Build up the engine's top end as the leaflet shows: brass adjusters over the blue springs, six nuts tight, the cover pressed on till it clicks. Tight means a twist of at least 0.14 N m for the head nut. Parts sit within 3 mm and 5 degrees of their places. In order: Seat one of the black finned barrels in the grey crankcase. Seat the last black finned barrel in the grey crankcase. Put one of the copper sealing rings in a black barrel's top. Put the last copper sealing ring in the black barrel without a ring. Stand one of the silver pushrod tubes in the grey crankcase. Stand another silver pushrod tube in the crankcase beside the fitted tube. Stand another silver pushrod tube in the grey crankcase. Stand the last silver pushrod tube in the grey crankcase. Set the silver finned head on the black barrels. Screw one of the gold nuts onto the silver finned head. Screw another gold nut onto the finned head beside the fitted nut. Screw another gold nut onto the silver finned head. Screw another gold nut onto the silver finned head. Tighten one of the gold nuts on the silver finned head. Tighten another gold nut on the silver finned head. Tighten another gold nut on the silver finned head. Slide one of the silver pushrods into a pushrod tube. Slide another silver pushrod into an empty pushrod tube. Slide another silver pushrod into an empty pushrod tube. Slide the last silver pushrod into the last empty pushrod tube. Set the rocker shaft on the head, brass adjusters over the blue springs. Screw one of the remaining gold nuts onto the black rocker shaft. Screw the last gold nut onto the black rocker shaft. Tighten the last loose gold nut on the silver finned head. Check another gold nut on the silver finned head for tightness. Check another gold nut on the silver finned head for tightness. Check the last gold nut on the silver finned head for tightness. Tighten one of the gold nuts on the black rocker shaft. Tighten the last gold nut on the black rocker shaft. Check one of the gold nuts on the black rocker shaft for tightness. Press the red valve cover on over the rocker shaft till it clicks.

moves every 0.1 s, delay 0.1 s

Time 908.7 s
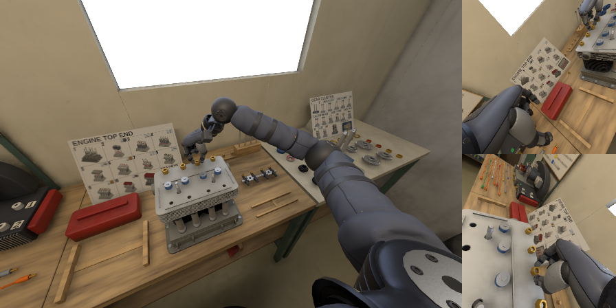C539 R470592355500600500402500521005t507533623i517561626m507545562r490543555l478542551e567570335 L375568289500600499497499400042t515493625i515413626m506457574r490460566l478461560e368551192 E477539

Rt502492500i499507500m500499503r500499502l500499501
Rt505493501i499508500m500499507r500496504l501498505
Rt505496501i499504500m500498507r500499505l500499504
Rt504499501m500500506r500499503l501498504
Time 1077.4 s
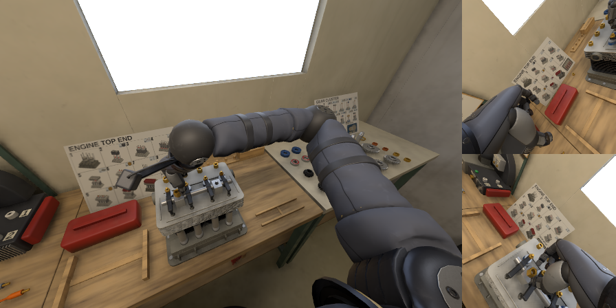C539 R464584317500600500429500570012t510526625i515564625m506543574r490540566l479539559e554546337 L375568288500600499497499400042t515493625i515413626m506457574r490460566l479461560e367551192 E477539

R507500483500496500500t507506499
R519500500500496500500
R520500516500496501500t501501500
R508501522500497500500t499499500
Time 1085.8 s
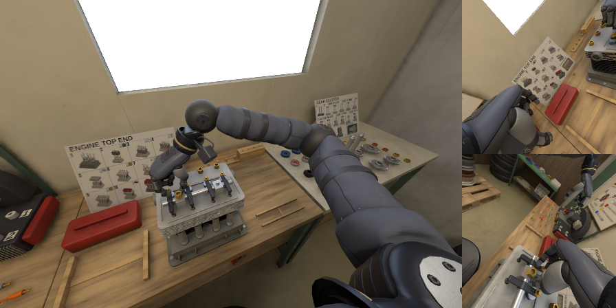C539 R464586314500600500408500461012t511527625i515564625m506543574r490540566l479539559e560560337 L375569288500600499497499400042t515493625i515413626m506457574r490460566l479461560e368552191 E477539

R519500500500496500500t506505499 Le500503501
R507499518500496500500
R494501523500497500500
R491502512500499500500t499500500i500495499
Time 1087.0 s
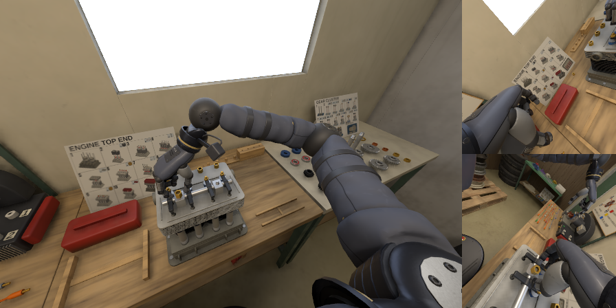C539 R466585315500600500411500455014t515526624i515567625m506544574r490540566l479539559e562558337 L375568288500600499497499400042t515493625i515413626m506457574r490460566l479461560e368551192 E477539

hold
hold
hold
R501490500 L509512512500503501500t500498500i500502500
R504481502500501500500 L518524524501507502500t500489500i500511500m500500498r500500499l500499499
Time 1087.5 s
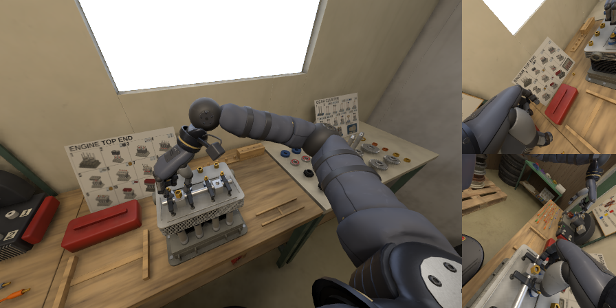C539 R466585315500600500411500455014t515526624i515567625m506544574r490540566l479539559e562558337 L375568288500600499497499400042t515493625i515413626m506457574r490460566l479461560e368551192 E477539

R515480509500507500500 L523531530501509502500t500498500i500502500m500499500r500500501l501500500
R528485517500512500500 L524532533501510503500t501485498i501514498m500500498r500500498l501500499
R537487521500515500500 L526533533502510503500t500502500i500498500m500500501r500500501l500500501
R539488522500516500500 L526532533502510503500t500502500i500498500
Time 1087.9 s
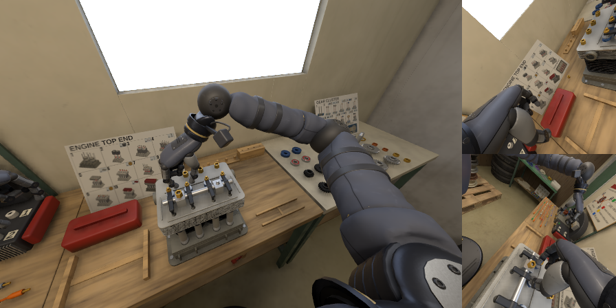C539 R472578319500600500407500463014t515526624i515567625m506544574r490540566l479539559e569555336 L384580301497600500485500401031t515485624i515422625m506456573r490460565l479461559e367553201 E477539

R538490521500517500500 L525533533502510503500
R537491521500516499500 L524533533502509502500t500499500i500501500
R538493522499516499500 L524533533502509502500
R538494522499516500500 L524533533502510503500t500497500i500503500e504509535
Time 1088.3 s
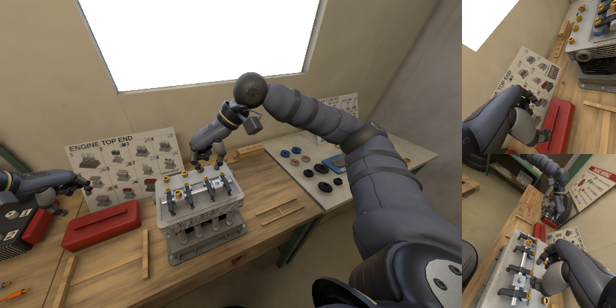C539 R488573329500600501401500487014t515526624i515567625m506544574r490540566l479539559e586554331 L394595315493600503470501404033t515486624i515420625m506456574r490460566l479461560e366556216 E477539

R538495522500517500500 L525533533502510503500t500492499i500507499m500500499r500500499l500500499e506508536
R538496522500516499500e531496479 L525533532501510503500t500497500i500503500m501500500
R538496522500516499500 L524533532501510503500t500494499i500507499m500500499
R538497522500516500500 L524533533502509503500t501486498i501514498m500500497r500500497l501500497
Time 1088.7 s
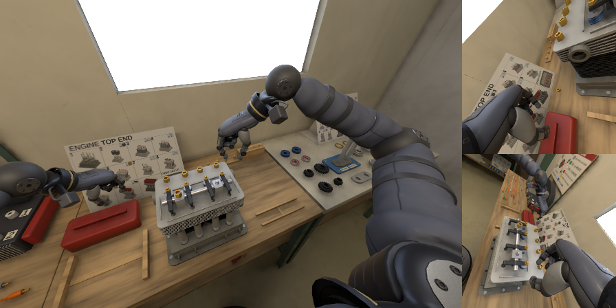C539 R505571338500600500401500512014t515526624i515567625m506544574r490540566l479539559e600553322 L405609330490599506456501410024t515480624i515426625m506456574r490460566l478461559e368560232 E477539

R538498521500516500500 L524534533502509503500t500497500i500503500m500500501r500500501l501500500
R538497522500517499500 L525533533502510503500t500493499i500507499m500500499r500500499l500500499
R538497522500517499500 L524533533502510502500t499506501i499494501m500500502r500500502l500500502
R538497522500516500500 L523533532502510502500t499503501i499498501
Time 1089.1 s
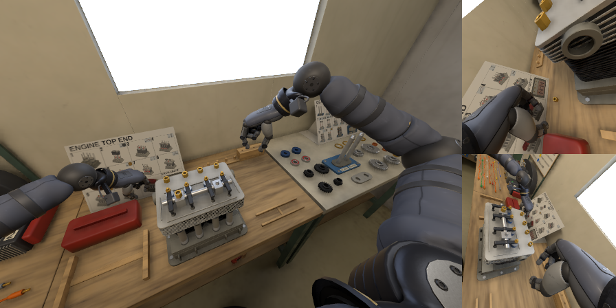C539 R521570348500600500407500536014t515526624i515567625m506544574r490540566l479539559e611553312 L415624344487599509444500417012t516473623i516434624m506457573r490460565l479461558e375568248 E477539

R538497522500516500500 L522532530502509503500t500504501i500496501
R537497521500516499500 L519529526502507503500i500499500
R533497518500514499500 L511525516501504501500t500501500
R527497515500512500500 L504521506501502500500
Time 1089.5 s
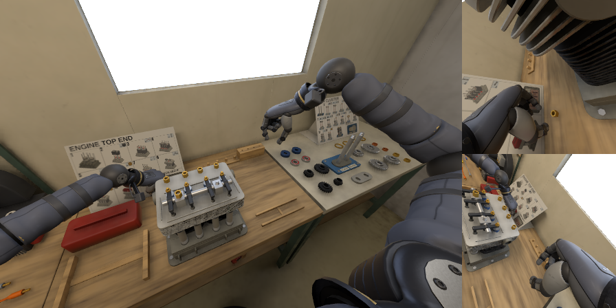C539 R538569357500600499418500558014t515526624i515567625m506544574r490540566l479539559e618553304 L425638357485598513433499426017t515476624i515431625m506457574r490460566l479461560e386576262 E477539

R515498508500507500500 L500512501
hold
R500500500 L499499500
hold
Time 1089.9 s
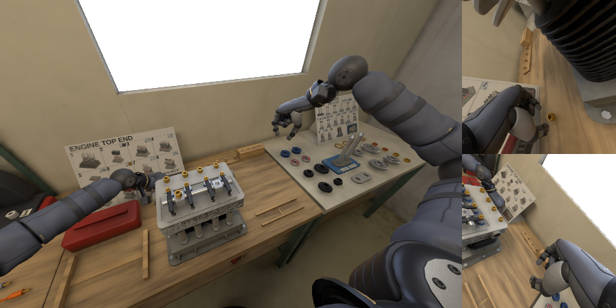C539 R545568361500600499425500567014t515526624i515567625m506544574r490540566l479539559e620553301 L426644359485598514432500427018t515476624i515430625m506457574r490460566l479461560e389579263 E477539

hold
hold
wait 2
L500503499500507500500
L500506499500514500500
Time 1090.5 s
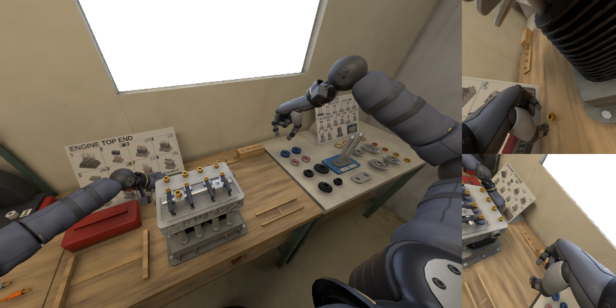C539 R545568361500600499425500566014t515526624i515567625m506544574r490540566l479539559e620553301 L426643359485598514431500428018t515476624i515430625m506457574r490460566l479461560e389579263 E477539

L500508499500516500500
L500508499500517500500
L500509500500516500500
L500510500500514500500
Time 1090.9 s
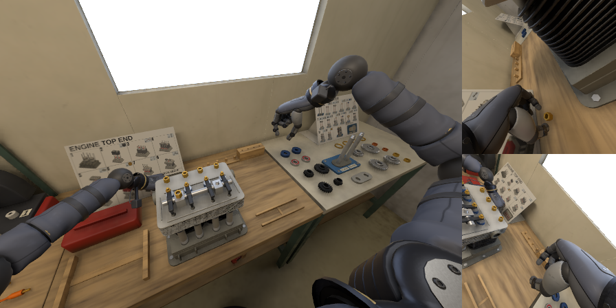C539 R545568361500600499425500566014t515526624i515567625m506544574r490540566l479539559e620553301 L426647359489598518415500447018t515476624i515430625m506457574r490460566l479461560e391583264 E477539

L500512500500509500500e508505506
L500513499
L500508499
hold
